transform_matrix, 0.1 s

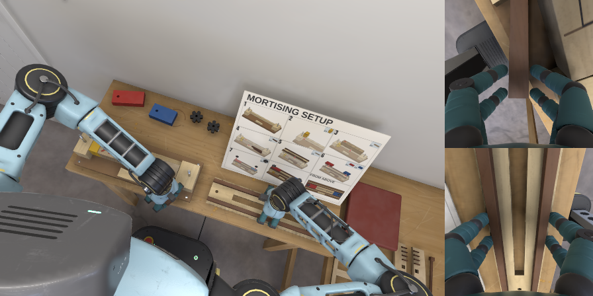R 342 -297 828, 1 1 -100, -100 2 -1, 73, tips 19 -45 131, 19 45 131, -19 45 131, -19 -45 131. L 273 25 846, -1 0 -100, 90 -44 -1, 27, tips 19 22 130, 19 -22 131, -19 -24 131, -19 24 131. Base. Camera 124 -131 1757, 37 4 -93, 30 -95 8
right matrix: -0.015 -1.000 0.007 0.342 -1.000 0.015 0.007 -0.297 -0.007 -0.006 -1.000 0.828; gripper: 0.073; thumb: 0.019 -0.045 0.131; index: 0.019 0.045 0.131; middle: -0.019 0.045 0.131; ring: -0.019 -0.045 0.131
left matrix: 0.437 0.900 -0.010 0.273 0.900 -0.437 0.002 0.025 -0.003 -0.010 -1.000 0.846; gripper: 0.027; thumb: 0.019 0.022 0.130; index: 0.019 -0.022 0.131; middle: -0.019 -0.024 0.131; ring: -0.019 0.024 0.131
base: 0.000 0.000 0.000

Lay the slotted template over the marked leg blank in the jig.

right matrix: -0.015 -1.000 0.006 0.342 -1.000 0.015 0.007 -0.297 -0.007 -0.006 -1.000 0.827; gripper: 0.055; thumb: 0.019 -0.017 0.126; index: 0.019 0.005 0.122; middle: -0.019 0.005 0.122; ring: -0.019 -0.007 0.123
left matrix: 0.436 0.900 -0.011 0.273 0.900 -0.436 0.002 0.024 -0.003 -0.010 -1.000 0.846; gripper: 0.037; thumb: 0.019 0.027 0.130; index: 0.019 -0.027 0.131; middle: -0.019 -0.027 0.131; ring: -0.019 0.027 0.131
